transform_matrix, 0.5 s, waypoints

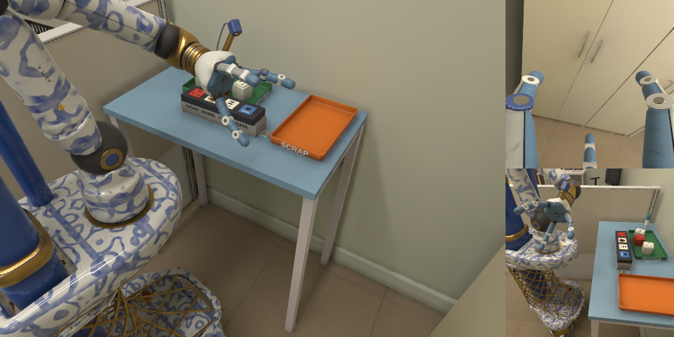R 269 -265 1187, 4 -98 -20, -100 -3 -4, 142, tips 0 -82 147, 71 41 147, -71 41 147. Base. Camera -153 -617 1527, 55 49 -67, 66 -75 0
matrix: -0.035 -0.998 0.043 0.269 -0.201 -0.035 -0.979 -0.265 0.979 -0.043 -0.200 1.187; gripper: 0.142; thumb: 0.000 -0.082 0.147; index: 0.071 0.041 0.147; middle: -0.071 0.041 0.147
base: 0.000 0.000 0.000

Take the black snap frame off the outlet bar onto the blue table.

matrix: -0.036 -0.998 0.043 0.269 -0.201 -0.035 -0.979 -0.264 0.979 -0.044 -0.200 1.187
base: 0.034 -0.019 -0.002
